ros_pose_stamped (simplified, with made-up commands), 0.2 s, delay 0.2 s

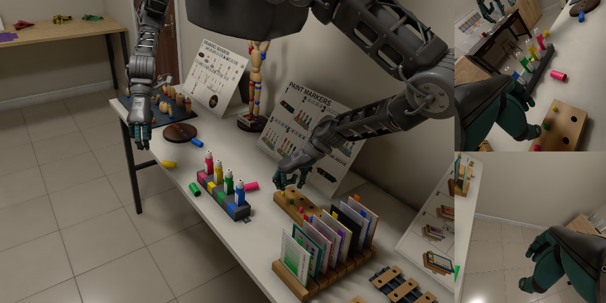R 241 -141 1022, 0 0 -100, 71 70 0, 40, tips 15 19 125, 23 74 125, 6 75 125, -10 40 66. L -42 212 909, -6 5 -100, -71 70 8, 35, tips 15 -21 124, 23 -72 125, 6 -72 125, -10 -40 66. Base. Camera 683 706 1585, -57 -62 -54, -74 67 1
right_pose: {position: {x: 0.2412, y: -0.1408, z: 1.0222}, orientation: {x: -0.384, y: -0.923, z: 0.001, w: 0.002}}
right_gripper: {position: 0.0404}
right_thumb: {thumb_x: 0.0149, thumb_y: 0.0189, thumb_z: 0.1247}
right_index: {index_x: 0.0233, index_y: 0.0741, index_z: 0.1253}
right_middle: {middle_x: 0.0059, middle_y: 0.0746, middle_z: 0.1255}
right_ring: {ring_x: -0.0098, ring_y: 0.0402, ring_z: 0.0662}
left_pose: {position: {x: -0.0423, y: 0.2119, z: 0.9092}, orientation: {x: 0.386, y: -0.922, z: -0.035, w: 0.016}}
left_gripper: {position: 0.0354}
left_thumb: {thumb_x: 0.0154, thumb_y: -0.0214, thumb_z: 0.1244}
left_index: {index_x: 0.0234, index_y: -0.0719, index_z: 0.1250}
left_middle: {middle_x: 0.0061, middle_y: -0.0717, middle_z: 0.1251}
left_ring: {ring_x: -0.0099, ring_y: -0.0400, ring_z: 0.0657}
base: {forward: 0.0000, left: 0.0000, turn_left: 0.000}

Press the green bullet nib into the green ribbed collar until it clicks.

right_pose: {position: {x: 0.2410, y: -0.1407, z: 1.0224}, orientation: {x: -0.384, y: -0.923, z: 0.001, w: 0.002}}
right_gripper: {position: 0.0406}
right_thumb: {thumb_x: 0.0148, thumb_y: 0.0190, thumb_z: 0.1247}
right_index: {index_x: 0.0233, index_y: 0.0742, index_z: 0.1253}
left_pose: {position: {x: -0.0512, y: 0.2186, z: 0.8773}, orientation: {x: 0.420, y: -0.906, z: -0.040, w: 0.020}}
left_gripper: {position: 0.0357}
left_thumb: {thumb_x: 0.0153, thumb_y: -0.0216, thumb_z: 0.1244}
left_index: {index_x: 0.0233, index_y: -0.0720, index_z: 0.1249}
left_middle: {middle_x: 0.0061, middle_y: -0.0724, middle_z: 0.1251}
left_ring: {ring_x: -0.0099, ring_y: -0.0400, ring_z: 0.0658}
base: {forward: -0.0001, left: 0.0000, turn_left: 0.000}
